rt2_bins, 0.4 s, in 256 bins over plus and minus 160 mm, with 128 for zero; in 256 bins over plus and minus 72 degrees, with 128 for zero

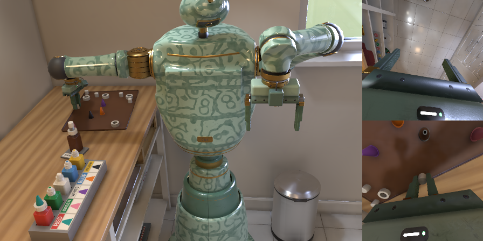R -180 -645 927, 1 -1 -100, 98 -22 1, 20. L 533 207 1240, 0 0 -100, 0 100 0, 110. Base. Camera 1401 111 1746, -86 -14 -49, -12 99 -6

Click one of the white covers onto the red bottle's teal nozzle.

0 185 142 166 129 128 122 254 128 128 128 128 128 128 0 128 128 128
